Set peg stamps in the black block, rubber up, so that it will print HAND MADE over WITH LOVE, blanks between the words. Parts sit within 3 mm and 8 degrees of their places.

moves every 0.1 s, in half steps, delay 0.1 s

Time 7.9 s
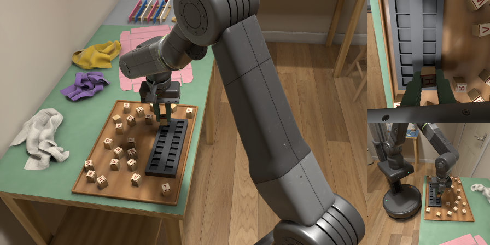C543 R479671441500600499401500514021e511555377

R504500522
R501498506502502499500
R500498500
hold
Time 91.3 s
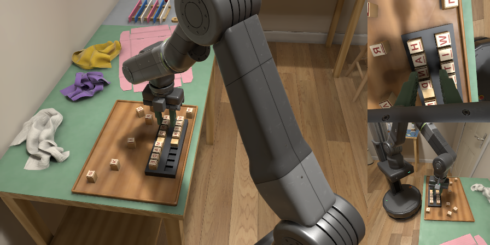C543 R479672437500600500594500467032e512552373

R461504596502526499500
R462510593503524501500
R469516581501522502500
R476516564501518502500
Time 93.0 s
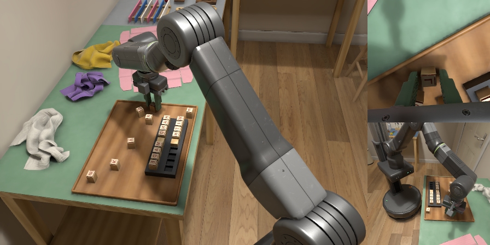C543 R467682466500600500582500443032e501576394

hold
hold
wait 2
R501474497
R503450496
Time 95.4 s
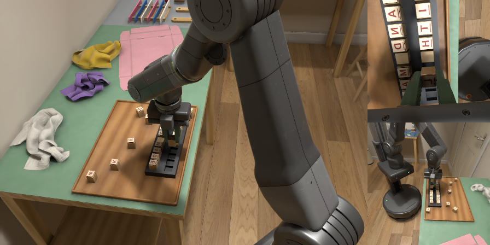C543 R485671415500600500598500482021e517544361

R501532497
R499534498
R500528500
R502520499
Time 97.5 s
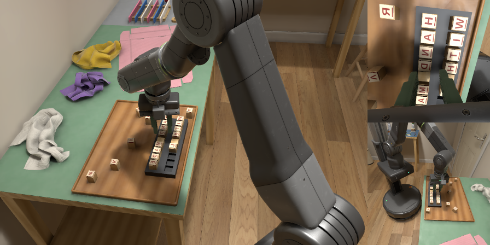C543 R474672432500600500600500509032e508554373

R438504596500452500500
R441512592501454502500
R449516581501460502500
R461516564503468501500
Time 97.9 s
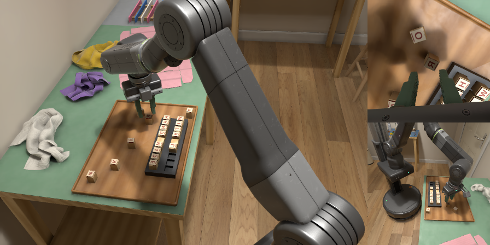C543 R462674450500600499592500540032e501565383

R475510539503480501500
R487504518501490502500
R496498506501496502500
hold
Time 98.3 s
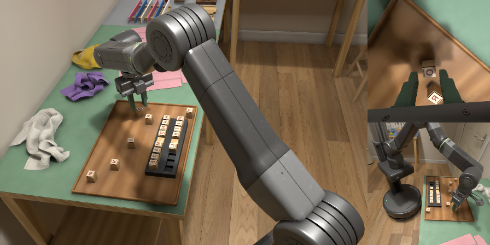C543 R455676460500600500583500555032e497574389

hold
hold
R502512499
R502524499
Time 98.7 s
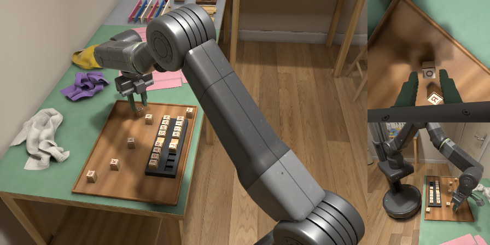C543 R456676460500600500583500555032e497574389

R502526499
R502518499500500500468
R502510499
R502504499
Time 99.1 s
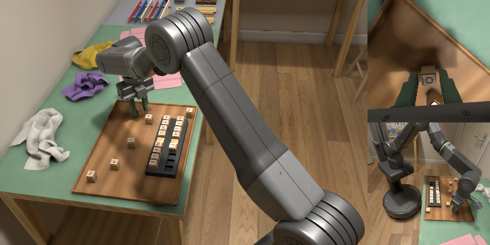C543 R456682460500600500583500555032e496576390

hold
hold
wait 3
R502474499
R501450497500498500500
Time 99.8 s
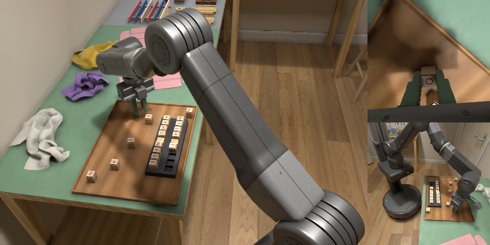C543 R456682460500600500583500555021e496577390

R504442491500490500500
R511452481500476500500
R522468460500448500500
R532482439500422500500
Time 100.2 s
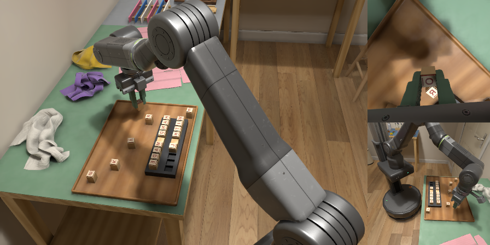C543 R457672459500600500578500563021e498571387

R541490426500406500500
R546496421500396500500
R545498419500392500500
R545498419500392500500
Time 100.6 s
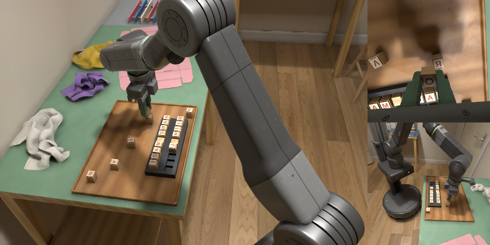C543 R465669444499600500521500598021e504559377

R545498419499394498500
R545500419499394498500
R543502420500394500500
R542504423500396500500
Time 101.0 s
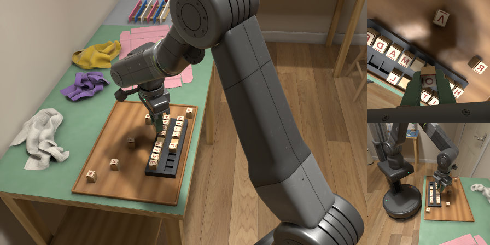C543 R474669426500600500443500582021e511549367

R538506434500410500500
R529506447500428500500
R519502466500454500500
R510500484500478500500
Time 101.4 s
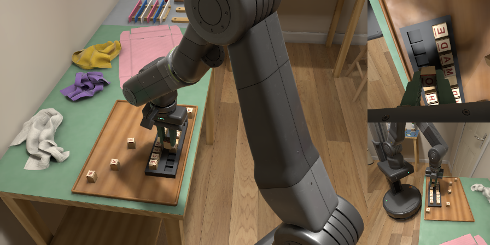C543 R482671412500600500404500528021e516544359

R505500493
R503500496500498500500
R502498499
hold
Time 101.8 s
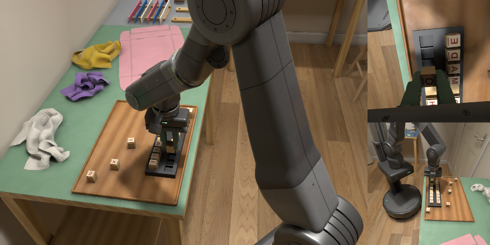C543 R484671409500600500402500518021e517543358

hold
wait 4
R503516501
R503532501
R500536500
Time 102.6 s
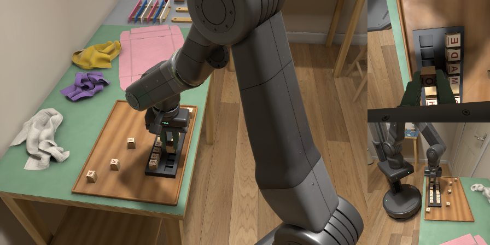C543 R484672410500600500402500518021e516543358

R501528497
R502520499
R502512499500500500511
R500506500
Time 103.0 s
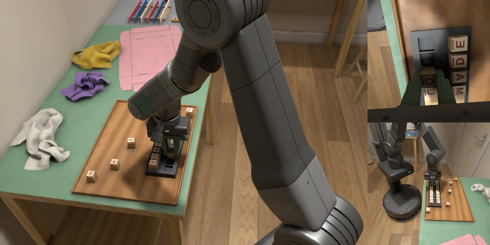C543 R484679410500600500402500518021e512546362

hold
hold
hold
hold
R502476499
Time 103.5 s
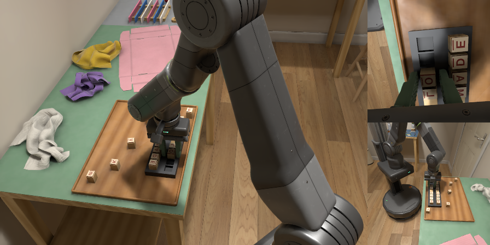C543 R483680410500600500402500518032e512547362

R500456500
R485458505500496500500
R465476515500492500500
R440490528500488500500
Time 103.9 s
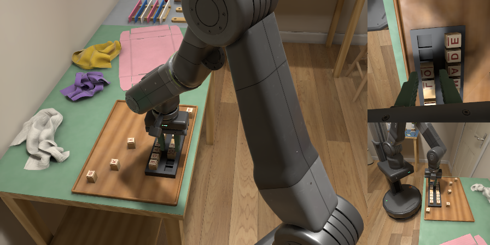C543 R482673410500600500401500517032e514544359

R421498535500484500500
R412502539500482500500
R414506539500482500500
R425514533501484502500
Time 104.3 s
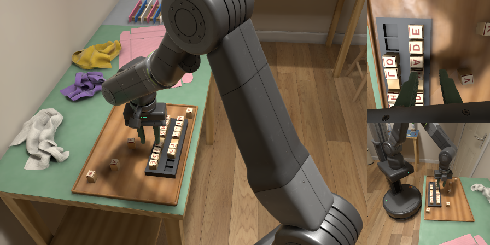C543 R466672418500600500400500506032e506550364

R442518527501488502500
R464514518
R484506508500496500500
R496500502
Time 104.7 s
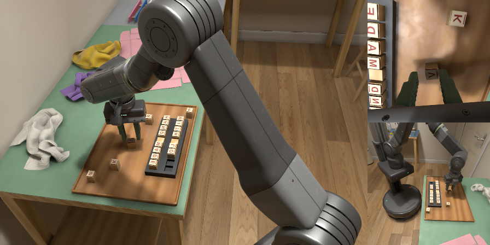C543 R453676424500600500400500497032e497558368

R500498500501500502500
hold
hold
R502512499
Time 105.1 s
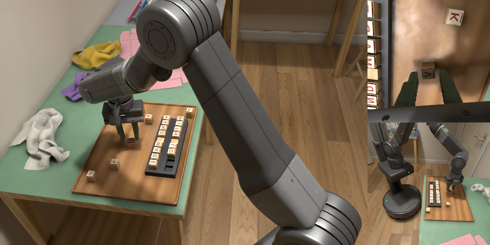C543 R452676424500600500400500496032e497558368

R502524499
R503526501
R503518501500500500468
R502510499
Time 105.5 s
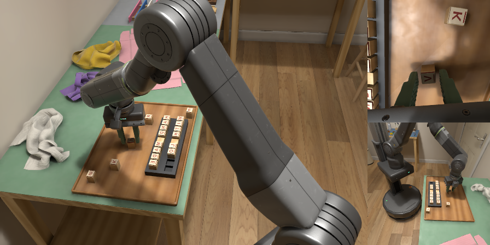C543 R452681425500600500400500496032e495561370

hold
hold
R504500498
hold
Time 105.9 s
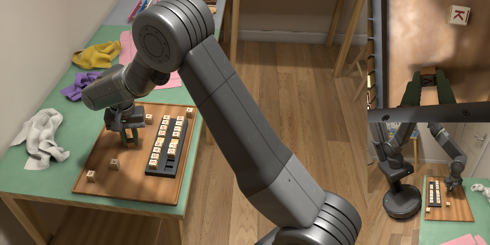C543 R452682424500600500400500496021e495561370

hold
R502500499
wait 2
R502474499
R502450499500502500500
R505442497500510500500
R508452494500522500500
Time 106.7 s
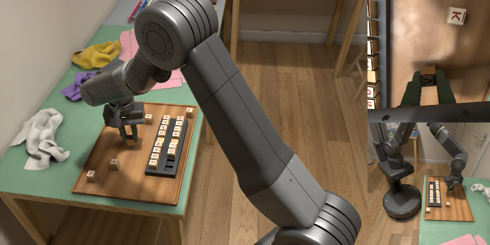C543 R452677424500600500400500497021e497559369

R517466489500548500500
R525482483500574500500
R530492480500590500500
R532496479500596500500
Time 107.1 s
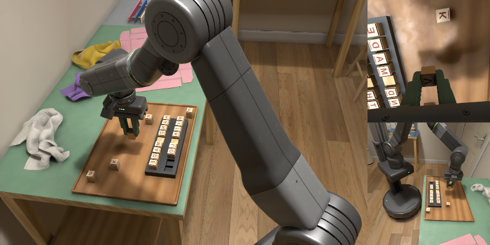C543 R455669422500600500405500532021e501554365

R533498477500598500500
R533498477500600500500
R533498477500600500500
R534500479500600500500
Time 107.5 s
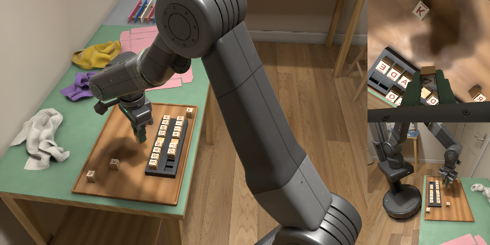C543 R462669417500600500452500588021e506550362

R534500479500600500500
R531498478500602500500
R531498478500602500500
R533500477500600500500
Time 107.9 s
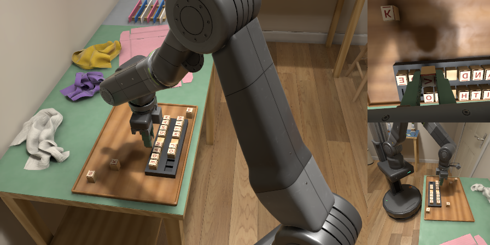C543 R469669413500600500526500597021e510546359

R534500479500600500500
R534502479498600501500
R533504477500600500500
R531504478500596500500
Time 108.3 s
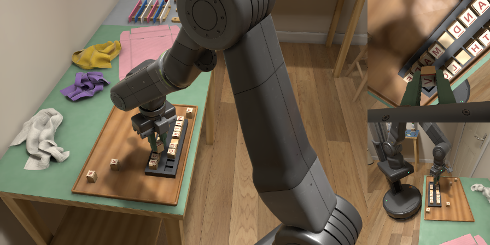C543 R476670408500600500585500552021e514544357

R526504480500582500500
R521502485500566500500
R515502490500542500500
R507500496500522500500
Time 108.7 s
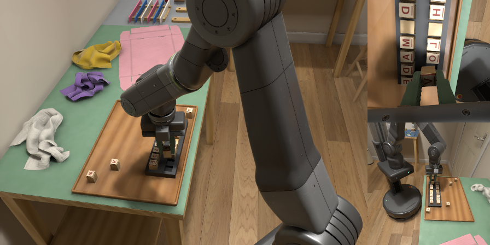C543 R482671404500600500600500492021e516542355

R504500498
R501498497500502500500
hold
hold
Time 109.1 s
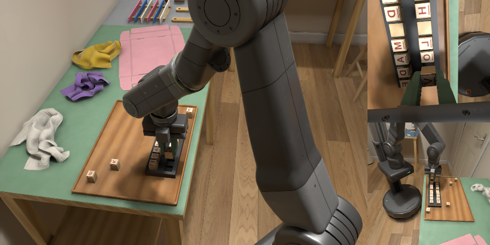C543 R482671404500600500598500482021e517542354

R502516499
R502534499
R502536499
R502526499
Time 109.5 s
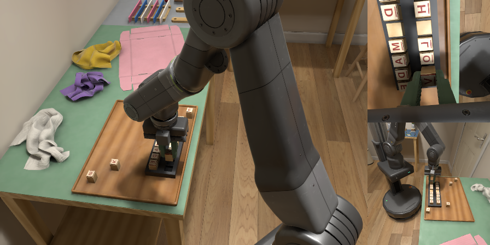C543 R482676404500600500598500482021e513544357

R502518499
R502514499500500500511
hold
hold
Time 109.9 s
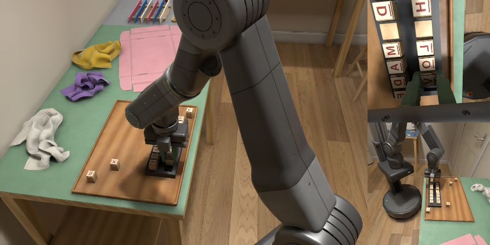C543 R483679404500600500598499482021e512545359

hold
hold
hold
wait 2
R502476499
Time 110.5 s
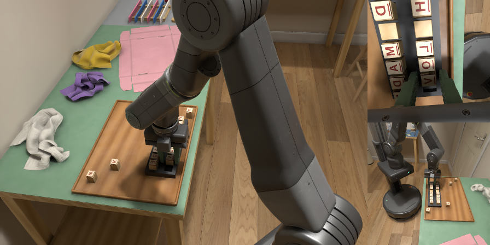C543 R483680404501600500598499482032e511545359

R502456504501496502500
R508460521501482502500
R515478544500464500500
R522492576499440498500
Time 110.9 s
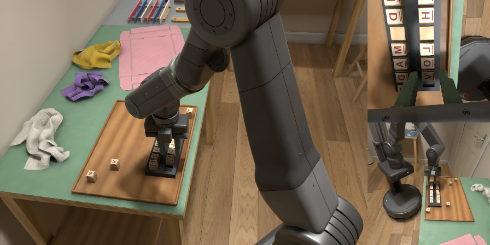C543 R483673407500600500600500492032e516543356

R530498599500418500500
R534500613500408500500
R535498614502406499500
R534502613502406499500
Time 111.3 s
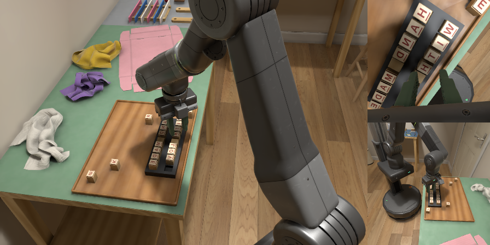C543 R491672432500600500581500558032e517549371

R534504608500408500500
R530506595500420500500
R522508576503436501500
R513506545503460501500
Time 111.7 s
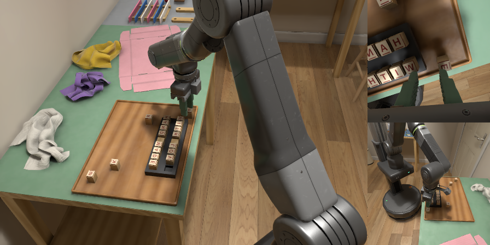C543 R497674453500600499534501594032e518557385

R506500521502480499500
R504498507
hold
R501500497500500500500
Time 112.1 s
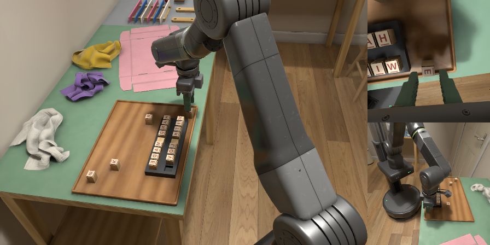C543 R498674457500600500526500597032e519558387

hold
R499500498
R499512498
R501526497
R501530497
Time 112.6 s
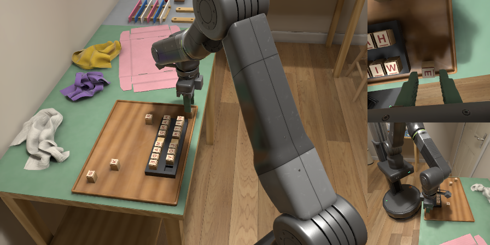C543 R498676456500600500526500597032e518559387

R501524497
R500516500
R500508500501500502468
R501504497
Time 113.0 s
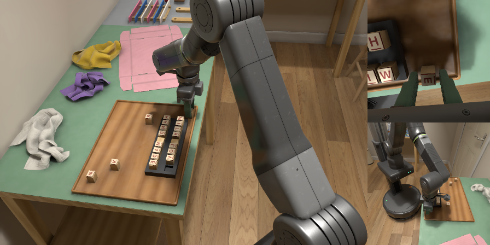C543 R498681456500600500526500597032e517561389

R501502497
hold
hold
hold
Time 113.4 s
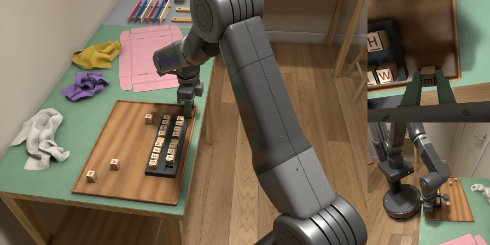C543 R498682456500600500526500597021e517561390

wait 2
R501474497
R501450497500502500500
R498442487500508500500
R494452474500518500500
R484468445500538500500
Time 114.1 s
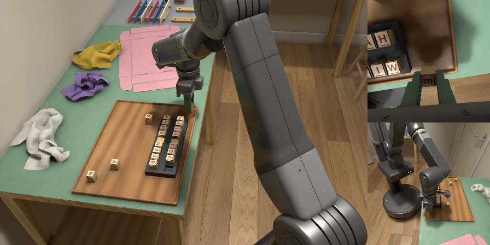C543 R497672455499600500530500595021e519556384

R478482417499560498500
R471492398499572498500
R469496390500578500500
R470498387500582500500
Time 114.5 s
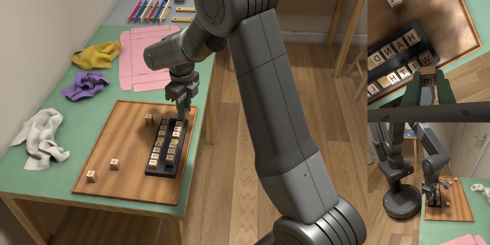C543 R493669439500600500564500577021e519550374

R471500389498582501500
R469502390498580501500
R471504394500578500500
R476506407500570500500
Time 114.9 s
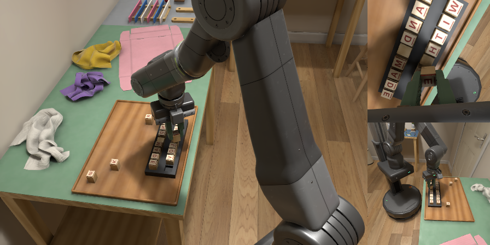C543 R485670412501600500598499519021e517542357

R481506427499556503500
R490504453499536503500
R496500478500518500500
R498500492
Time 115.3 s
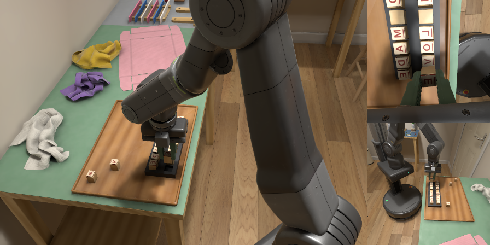C543 R482671399500600500599500484021e517541352

hold
hold
R502498499
R502502499
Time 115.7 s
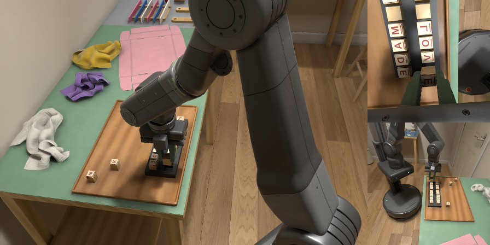C543 R481671398500600500598500482021e517541351

R502516499
R502530499
R502532499
R502528499
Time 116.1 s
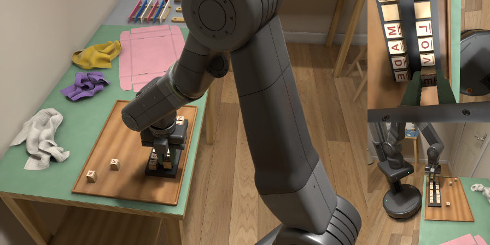C543 R481675398501600500598499482021e515542353

R502520499
R502514499500500500511
R502508499
hold
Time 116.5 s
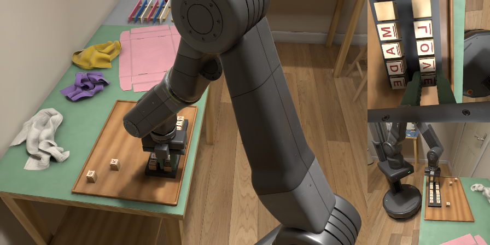C543 R481680398501600500598499482021e511544355

hold
hold
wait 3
R502474499
R505450497
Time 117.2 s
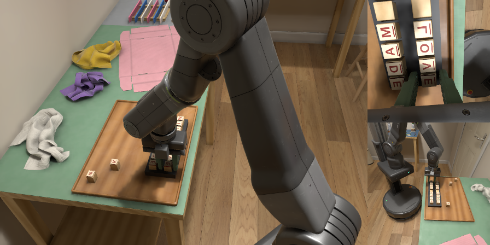C543 R481680398501600500598499482032e511545356

R520434495
R537426493
R559422488
R578426486
